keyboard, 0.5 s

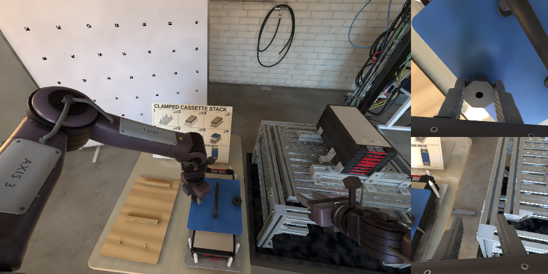R 315 501 277, -10 65 76, 99 0 13, 41. L -37 636 351, 0 100 0, 68 0 -74, 34. Base. Camera 717, 0 67 74, 100 0 0

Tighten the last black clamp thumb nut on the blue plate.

L> s1 e61 x34
